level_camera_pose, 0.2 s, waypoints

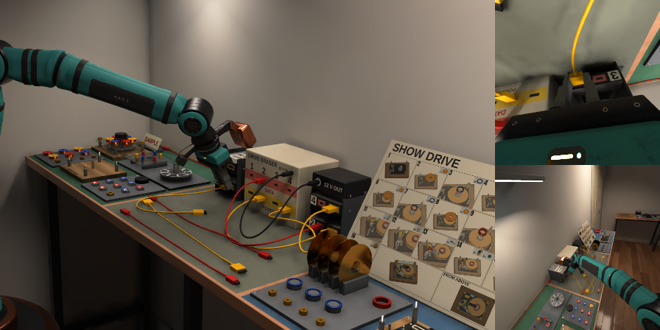R -46 525 1691, 35 89 27, -60 0 80, 22. Camera 576, 1 27 96, 100 -3 0
R488631673535589527440500580022

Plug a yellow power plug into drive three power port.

R488632673538588529440500580038
